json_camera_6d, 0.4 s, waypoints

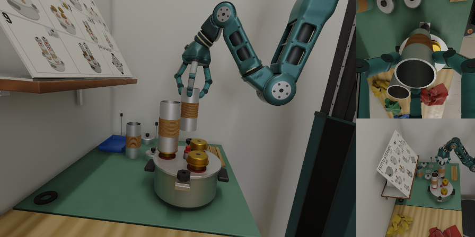R 41 -87 600, -17 98 14, 79 22 -58, 55, tips 0 -35 152, 32 19 152, -30 17 152. Base. Camera 341, 7 -97 -22
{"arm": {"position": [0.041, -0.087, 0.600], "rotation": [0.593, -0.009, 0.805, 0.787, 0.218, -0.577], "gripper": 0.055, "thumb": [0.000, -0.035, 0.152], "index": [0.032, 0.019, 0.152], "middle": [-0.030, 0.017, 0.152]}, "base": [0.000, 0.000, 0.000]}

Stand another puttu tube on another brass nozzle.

{"arm": {"position": [0.066, -0.063, 0.465], "rotation": [0.417, -0.044, 0.908, 0.895, 0.190, -0.403], "gripper": 0.040, "thumb": [0.000, -0.027, 0.150], "index": [0.020, 0.012, 0.149], "middle": [-0.018, 0.011, 0.149]}, "base": [0.000, 0.000, 0.000]}
